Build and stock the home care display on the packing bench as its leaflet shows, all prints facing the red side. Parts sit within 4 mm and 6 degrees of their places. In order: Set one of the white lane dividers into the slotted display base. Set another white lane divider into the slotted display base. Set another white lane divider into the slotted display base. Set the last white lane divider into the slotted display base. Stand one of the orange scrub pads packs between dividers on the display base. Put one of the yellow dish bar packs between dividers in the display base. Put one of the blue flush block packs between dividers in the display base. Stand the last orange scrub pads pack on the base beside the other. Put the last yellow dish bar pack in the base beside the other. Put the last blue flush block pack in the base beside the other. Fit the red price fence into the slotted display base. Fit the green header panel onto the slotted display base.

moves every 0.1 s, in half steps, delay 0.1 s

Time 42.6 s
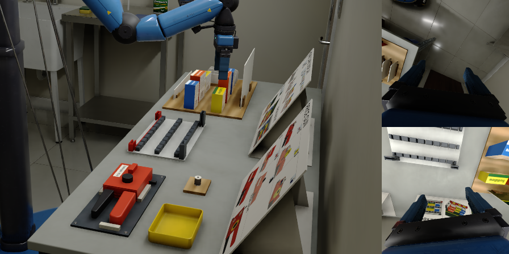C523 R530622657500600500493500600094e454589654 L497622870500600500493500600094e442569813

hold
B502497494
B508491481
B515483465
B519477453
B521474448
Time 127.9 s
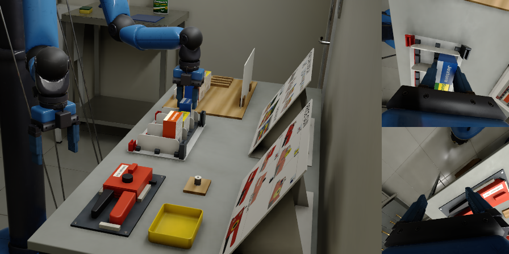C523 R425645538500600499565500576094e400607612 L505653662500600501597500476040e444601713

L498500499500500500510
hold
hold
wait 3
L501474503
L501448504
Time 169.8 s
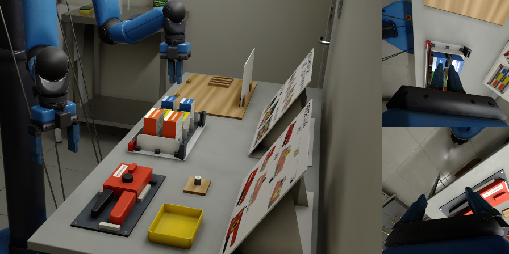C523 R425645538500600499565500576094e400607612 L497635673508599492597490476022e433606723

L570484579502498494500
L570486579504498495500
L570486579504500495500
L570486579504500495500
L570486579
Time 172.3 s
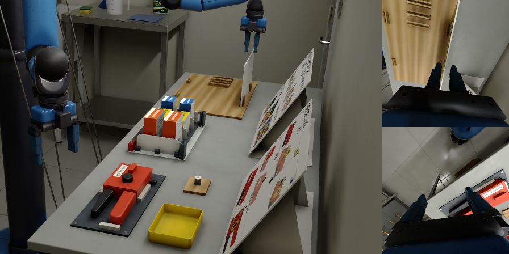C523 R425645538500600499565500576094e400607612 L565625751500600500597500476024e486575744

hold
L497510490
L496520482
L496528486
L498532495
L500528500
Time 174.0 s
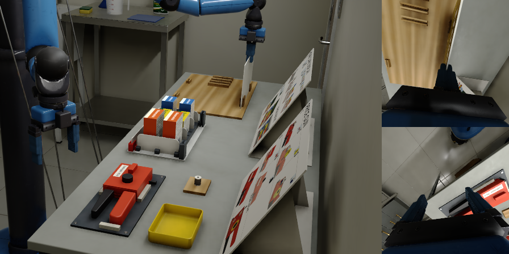C523 R425645538500600499565500576094e400607612 L565634749500600500597500476003e485577743

hold
L500482500
L500464500
L500452500
L498446495
L495450473
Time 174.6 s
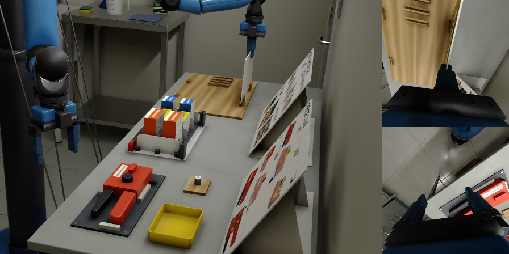C523 R425645538500600499565500576094e400607612 L565628749500600500597500476003e486576743

L491458448
L485470421
L481478402500500500500
L477486397
L472490397499500497500
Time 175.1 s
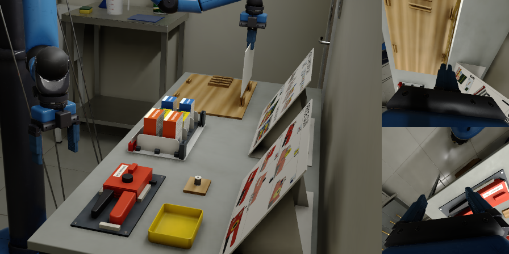C523 R425645538500600499565501576094e400607612 L562618732500600500597500476003e484578735

L468492398496500492500
L463494400496500488500
L460496401497500490500
L460498403498500493500
L458498403498500493500
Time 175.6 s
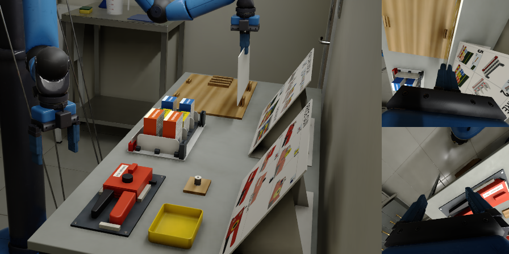C523 R425645538500600499565500576094e400607612 L553616704507600498597492477003e476585723

L455498404498500495500
L451498404499500496500
L448498406499500497500
L446498407499502497500
L444498411499502497500
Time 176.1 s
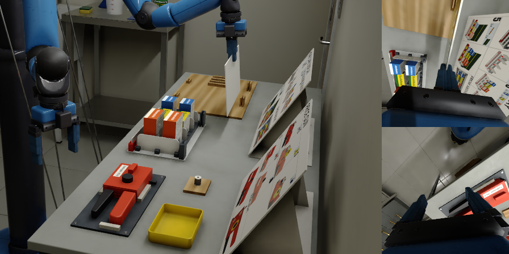C523 R425645538500600499565500576094e400607612 L540616677512599497596487477003e467589712

L442500412
L439500413
L437502414
L434502416499500502500
L438504423
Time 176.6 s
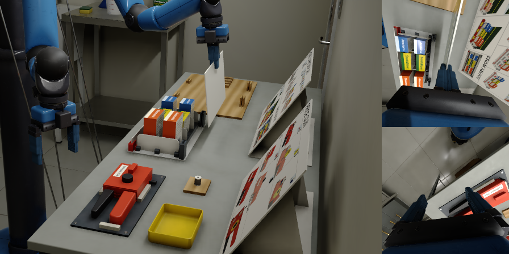C523 R425645538500600499565500576094e400607612 L523616652514599497596486476003e459589701

L446506437501500504500
L463508455501500509500
L478508471502500513500
L493510485503500516500
L504510495502500513500
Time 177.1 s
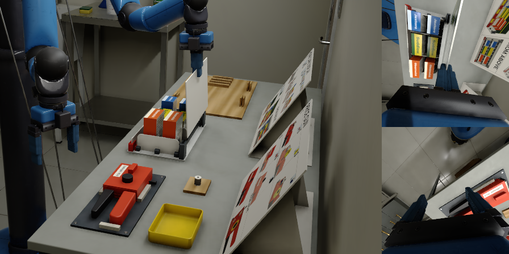C523 R425645538500600499565500576094e400607612 L510619636507600499597493476003e456587693

L504508501502500507500
L499502502501500503500
L497498501
hold
hold
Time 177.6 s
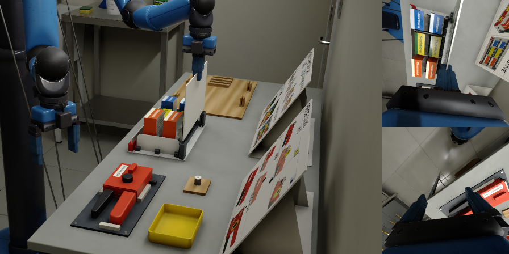C523 R425645538500600499565500576094e400607612 L511620636500600500597500476003e458584692

hold
L500500500
L500504500
L498508499
L498508499
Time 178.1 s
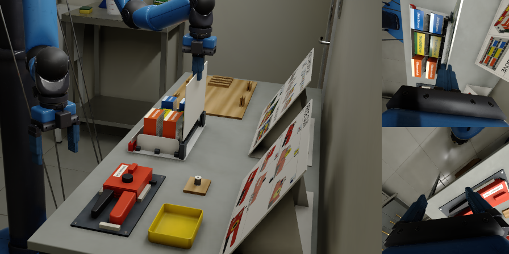C523 R425645538500600499565500576094e400607612 L511621636500600500597500476003e458584692

L498506499
L498506499
L499508502
L500510500
L498512499
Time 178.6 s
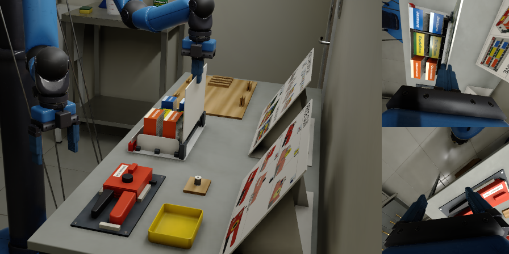C523 R425645538500600499565500576094e400607612 L511623636500600500597500476003e458585692

L500508500
L500508500
L500508500
L498510499
L498510499
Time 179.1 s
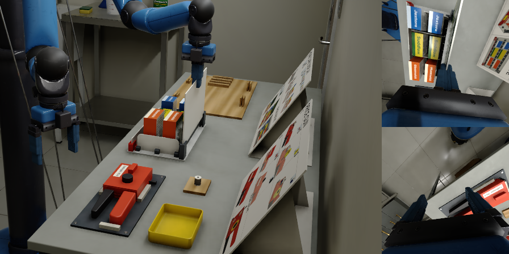C523 R425645538500600499565500576094e400607612 L511627635500600500597500476003e458585693

L500510500
L500510500
L500510500
L498508499
L498508499
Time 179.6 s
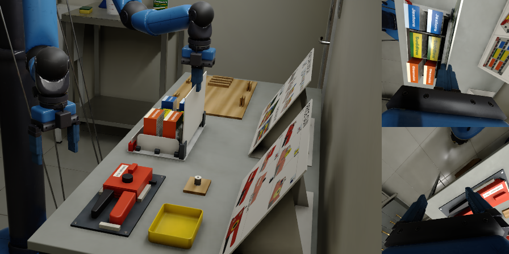C523 R425645538500600499565500576094e400607612 L511630635500600500597500476003e457586693

L498510499
L500510500
L500510500
L500510500
L498510499
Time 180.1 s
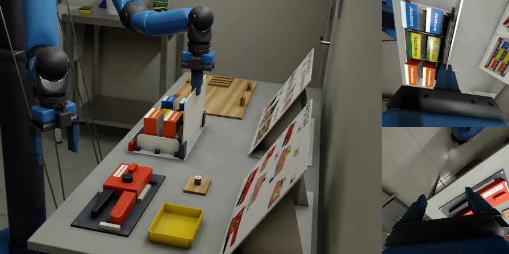C523 R425645538500600499565500576094e400607612 L511633636500600500597500476003e457586693

L498508499
L498508499
hold
L500498500
hold
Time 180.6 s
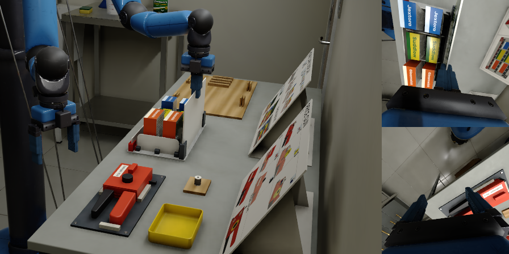C523 R425645538500600499565500576094e400607612 L511635636500600500597500476003e457586694

hold
hold
hold
hold
L498500499500500500522
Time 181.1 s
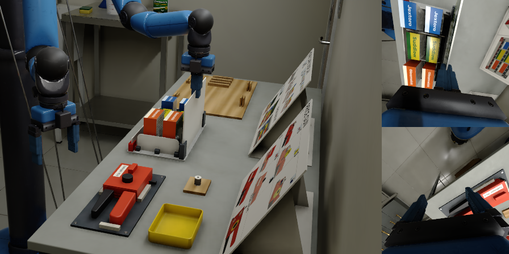C523 R425645538500600499565500576094e400607612 L511635636500600500597500476003e457586693

hold
hold
hold
hold
hold
hold
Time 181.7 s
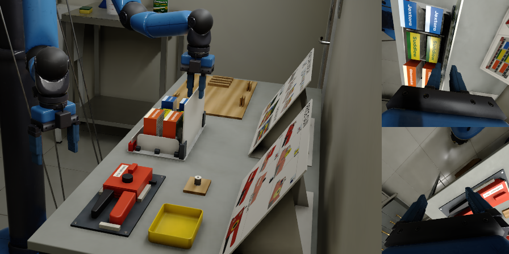C523 R425645538500600499565500576094e400607612 L511635635500600500597500476025e457586693

hold
L500470500497500497500
L498444499494500494540
L480450502492500493540
L458468504491500495540
L432478506490500492540
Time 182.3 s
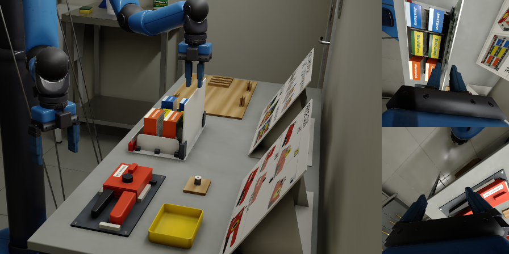C523 R425645538500600499565500576094e400607612 L508626636505600495597494476032e455588695

L415484506486500491540
L406486508484500490540
L406486508484500492530
L413486508487500495500
L424488505490500499500
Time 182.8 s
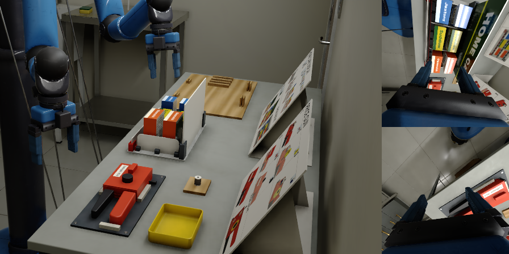C523 R425645538500600499565500576094e400607612 L484621637513597481596483478070e438600706

L444492504494502500500
L461496503
L480498502499500502500
hold
hold
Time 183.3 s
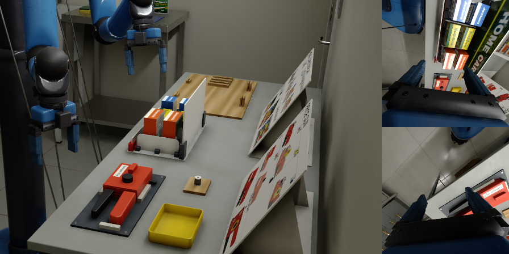C523 R425645538500600499565500576094e400607612 L473619638513596477596482478094e431604711

hold
hold
hold
hold
hold
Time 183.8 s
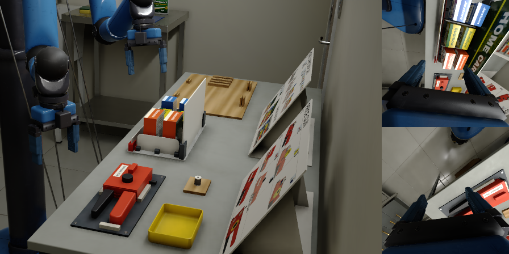C523 R425645538500600499565500576094e400607612 L473619638513597477596482478094e431604711

hold
hold
hold
hold
hold
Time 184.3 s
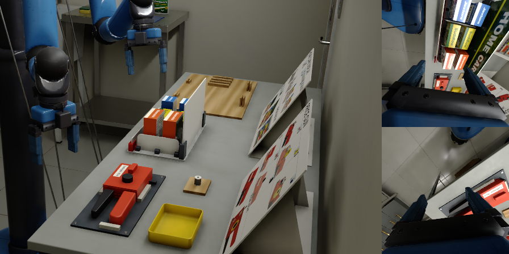C523 R425645538500600499565500576094e400607612 L473619638513597477596482478094e431604711

done
